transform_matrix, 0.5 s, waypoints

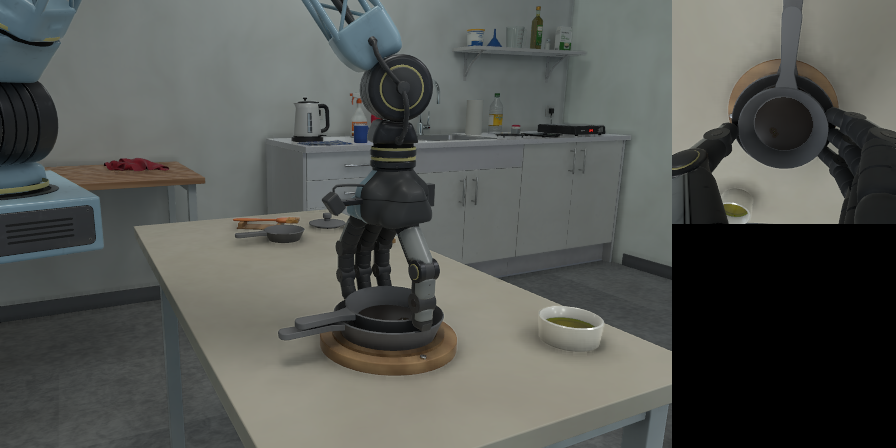R 471 -415 70, 0 0 -100, 16 99 0, 121, tips 0 -75 175, 30 63 178, 0 70 178, -30 61 178. Camera -24 -959 336, 58 78 -22, 81 -59 1
matrix: -0.987 0.163 0.003 0.471 0.163 0.987 -0.005 -0.415 -0.003 -0.004 -1.000 0.070; gripper: 0.121; thumb: 0.000 -0.075 0.175; index: 0.030 0.063 0.178; middle: 0.000 0.070 0.178; ring: -0.030 0.061 0.178

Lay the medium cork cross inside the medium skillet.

matrix: -0.987 0.163 0.002 0.470 0.163 0.987 -0.003 -0.415 -0.003 -0.003 -1.000 0.076; gripper: 0.122; thumb: 0.000 -0.073 0.175; index: 0.030 0.068 0.178; middle: 0.000 0.071 0.178; ring: -0.030 0.069 0.178
